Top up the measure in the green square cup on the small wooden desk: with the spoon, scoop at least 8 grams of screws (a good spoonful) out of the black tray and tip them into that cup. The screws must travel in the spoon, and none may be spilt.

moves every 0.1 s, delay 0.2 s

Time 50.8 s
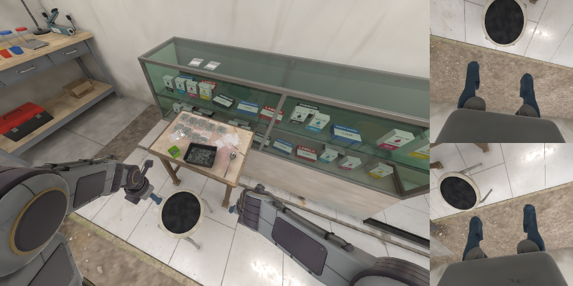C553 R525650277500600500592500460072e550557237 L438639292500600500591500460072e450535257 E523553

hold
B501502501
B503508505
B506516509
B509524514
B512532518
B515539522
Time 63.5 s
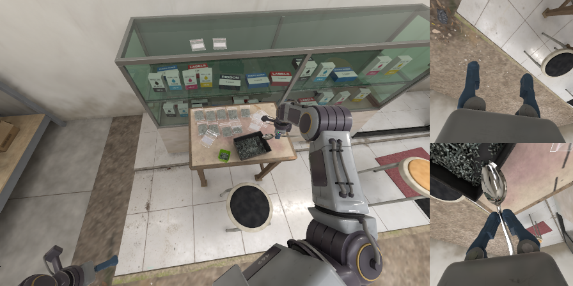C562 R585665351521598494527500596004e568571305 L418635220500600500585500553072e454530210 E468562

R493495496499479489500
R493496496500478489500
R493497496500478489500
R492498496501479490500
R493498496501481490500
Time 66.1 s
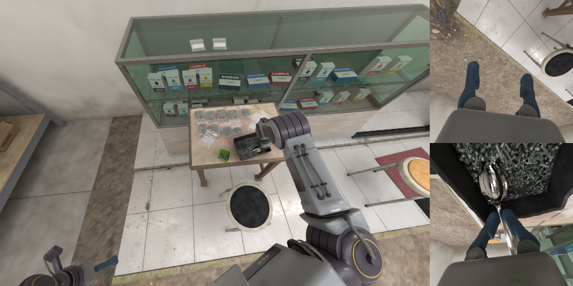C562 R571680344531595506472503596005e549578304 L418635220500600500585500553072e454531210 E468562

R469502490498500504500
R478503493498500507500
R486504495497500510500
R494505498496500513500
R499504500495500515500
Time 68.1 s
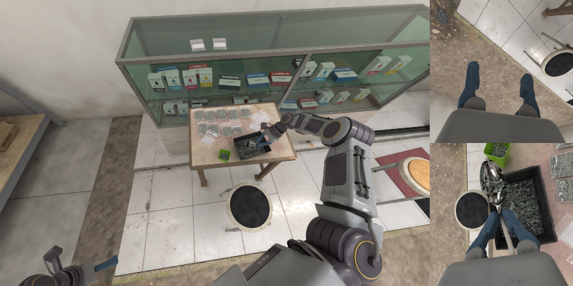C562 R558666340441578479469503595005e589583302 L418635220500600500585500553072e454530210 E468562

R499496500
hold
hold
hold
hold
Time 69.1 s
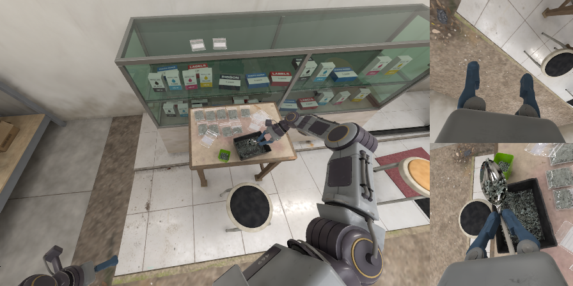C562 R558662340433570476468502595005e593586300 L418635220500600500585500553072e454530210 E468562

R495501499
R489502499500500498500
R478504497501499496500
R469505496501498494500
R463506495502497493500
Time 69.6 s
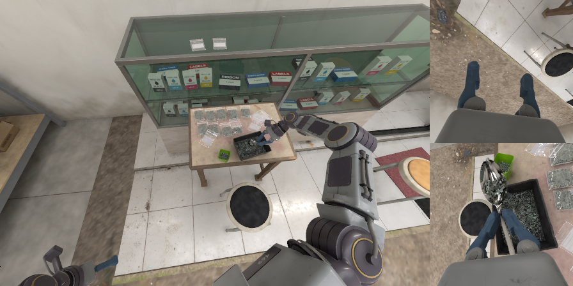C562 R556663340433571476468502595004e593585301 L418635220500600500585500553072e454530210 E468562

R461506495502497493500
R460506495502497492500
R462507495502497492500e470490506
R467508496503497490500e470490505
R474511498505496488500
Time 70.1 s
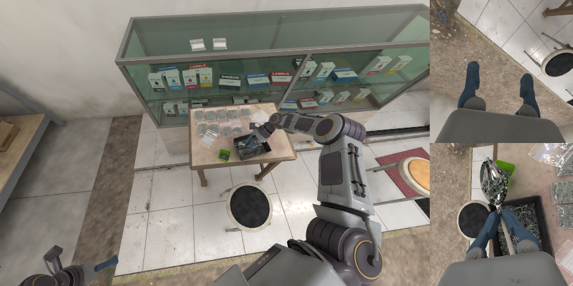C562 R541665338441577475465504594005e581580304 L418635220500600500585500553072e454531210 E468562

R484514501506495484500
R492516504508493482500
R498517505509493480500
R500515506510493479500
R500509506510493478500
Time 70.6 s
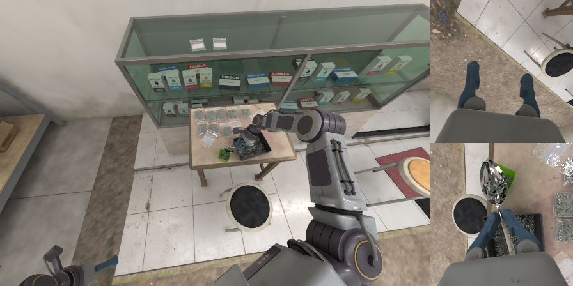C562 R531671337459588478460504592005e567577306 L418635220500600500585500553072e454530210 E468562

R499503506510492478500
R498497505511492479500
R498494504512492479500
R497491504513492480500
R496490503513492480500
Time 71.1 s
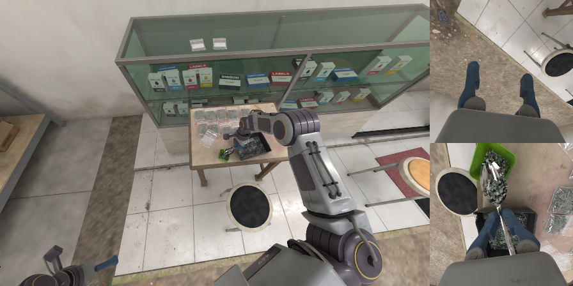C562 R531674340490599489452505587005e550574304 L418635220500600500585500553072e454530210 E468562

R495490502514492481500
R494490501515492482500
R493490500516492483500
R493490500516492483500
R492491498517492484500e468502475
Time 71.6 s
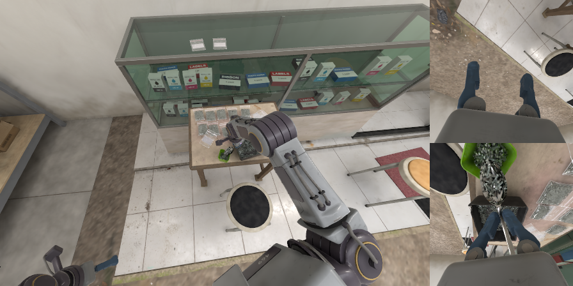C562 R529671341518598509443503582005e532570296 L418635220500600500585500553072e454531210 E468562

R492492497518492485500e474504478
R491493495519491487500e478505480
R492494493519491487500e481507482
R492494492520492488500e482511484
R492494491521493489500e483516486
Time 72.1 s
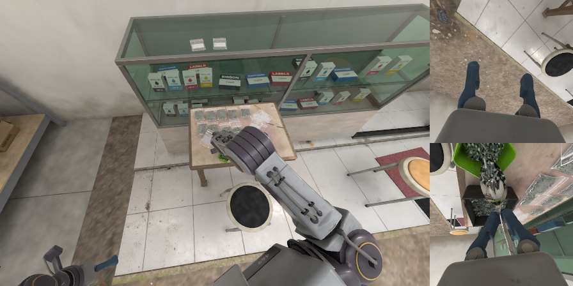C562 R526667340537586537433497575005e519570286 L418635220500600500585500553072e454531210 E468562

R492495489521495490500e485520488
R493495488521495491500e487523490
R493495488521496491500e488527490
R494496489519497492500e490530492
R495497491515498493500e493527494
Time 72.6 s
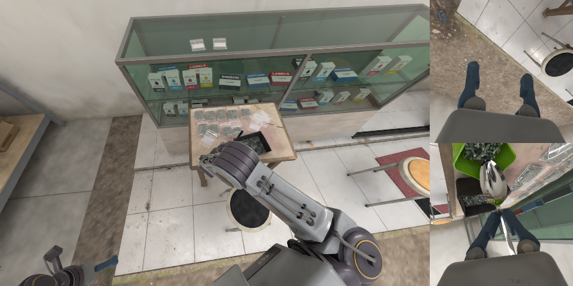C562 R523665336544564563425487565004e512577280 L418635220500600500585500553072e454530210 E468562

R497498494511498494500e497522498
hold
R499500499
hold
hold
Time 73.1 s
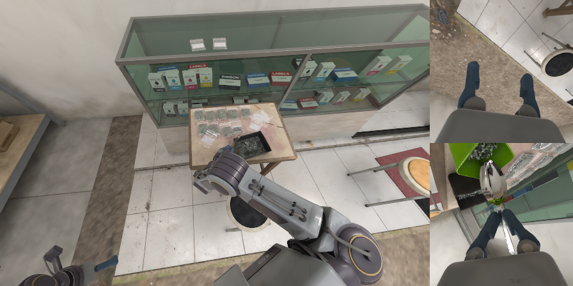C562 R521663333546545576421482559004e510586278 L418635220500600500585500553072e454530210 E468562

hold
R501495500500500501500
R502490500500500502500e505489507
R505483501500502504500e511479513
R508479503500504507500e514473515
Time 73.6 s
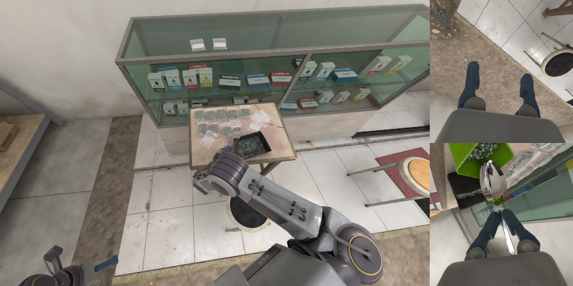C562 R521663333546545577421481558004e510586278 L418635220500600500585500553072e454530210 E468562

R514482505500508510500e517472516
R519487506500511513500e518478517
R523494508501515514500e519483517
R526498509501517515500e520485517
R527500509501518516500
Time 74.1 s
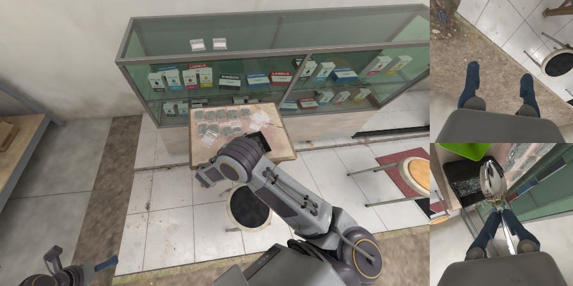C562 R526656334547551572430471565004e515577284 L418635220500600500585500553072e454530210 E468562

R528501509502518516500
R528502508502518517500
R527502508502518516500
R527503508501518516500
R527503509501518516500
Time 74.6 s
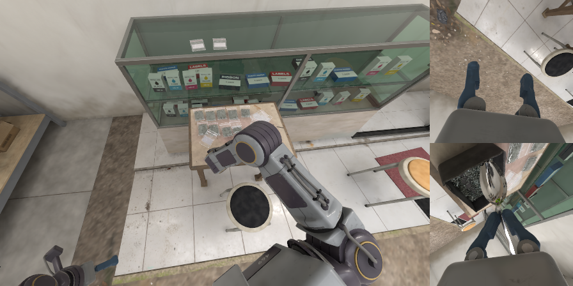C562 R538656338551561561458456579004e525571291 L418635220500600500585500553072e454531210 E468562

R527503509501518516500
R527504509502518516500
R526504509502518517500
R527505509502518517500
R526505509502518516500
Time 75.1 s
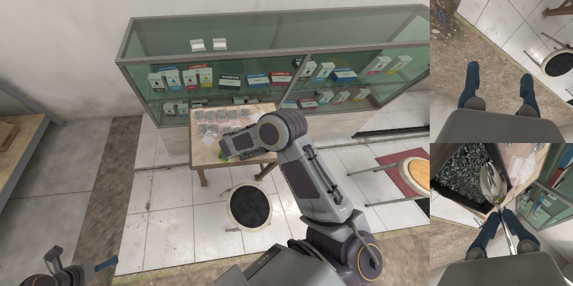C562 R549658342550571549491448585004e538567298 L418635220500600500585500553072e454531210 E468562

R526507509501518516500
R526507509501518516500
R526508509502518516500
R526508509502518516500
R526510509502518516500
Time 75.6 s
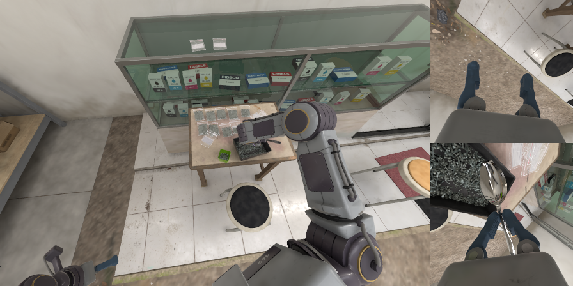C562 R560660346544582538526449582004e554566302 L418635220500600500585500553072e454531210 E468562

R526510509502518517500
R526511509502518517500e542509500
R525512509502518516500e541513499
R525514509501517516500e538513497
R525515509502517516500
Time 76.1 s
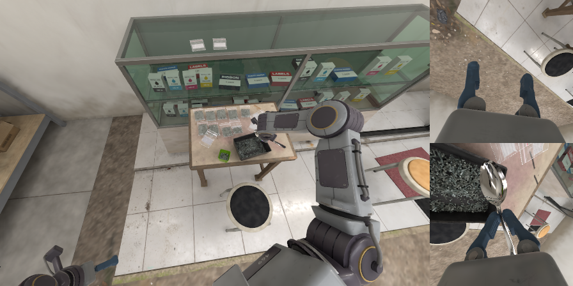C562 R571665350532590530558457569004e570567304 L418635220500600500585500553072e454531210 E468562

R526516509502518516500
R526517510502518516500
R526518510502518516500
R525519510502518516500
R525520510502518516500
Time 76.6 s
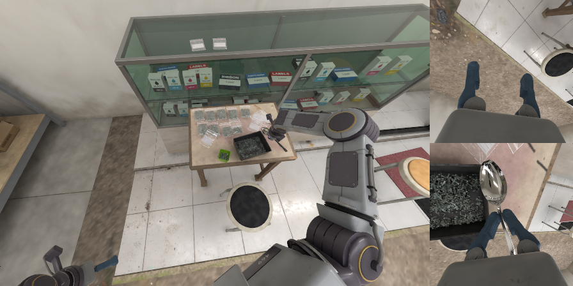C562 R581671354517595525582472550004e584574303 L418635220500600500585500553072e454530210 E468562

R525522510502518516500
R525524510502517516500
R524524510503517516500
R522524509502515514500
R517523507502512511500
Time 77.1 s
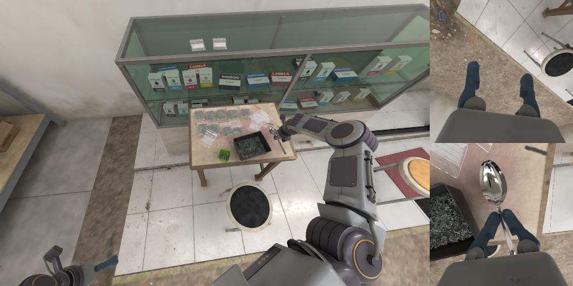C562 R592681358501597525596492525004e593584301 L418635220500600500585500553072e454530210 E468562

R511521505502507507500
R505516502501504504500
R502512501501501502519
hold
R499503500500500500500
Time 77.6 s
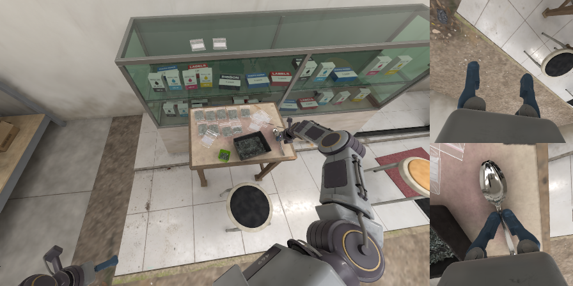C562 R598689360492596527599505512004e594595300 L418635220500600500585500553072e454530210 E468562

hold
hold
hold
hold
hold
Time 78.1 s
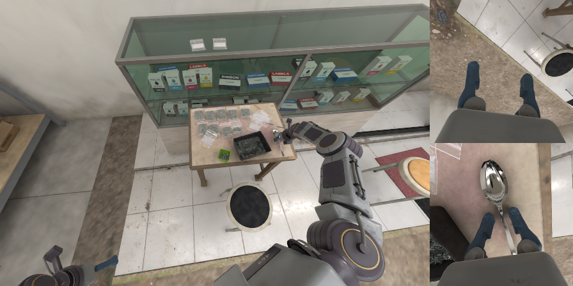C562 R598690360492596527599505512025e593596300 L418635220500600500585500553072e454531210 E468562

hold
R500493499
R500485498
R501471495
R502461490
R503452484500500500500
R503450479e539473470
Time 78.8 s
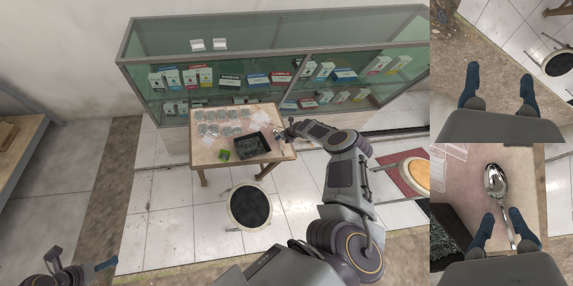C562 R598684359492596528599504512025e596592299 L418635220500600500585500553072e454531210 E468562

R501456477e540487466
R499467479
R498480485
hold
hold
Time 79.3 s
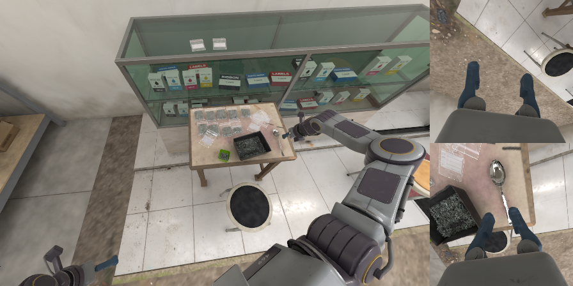C561 R596665346492596528599505511025e608581282 L415635215500600500585500553072e450530205 E468562

hold
hold
hold
hold
hold
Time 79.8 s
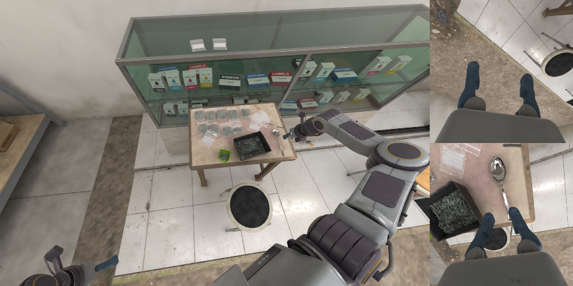C561 R595664345492596528599505512025e610583280 L415635215500600500585500553072e450530205 E468562

hold
hold
hold
hold
hold
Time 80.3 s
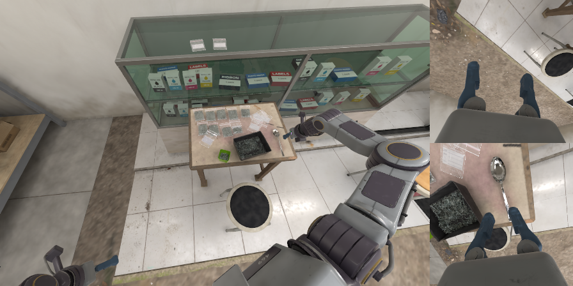C561 R595664345492596528599505512025e610583280 L415635215500600500585500553072e450530205 E468562

done
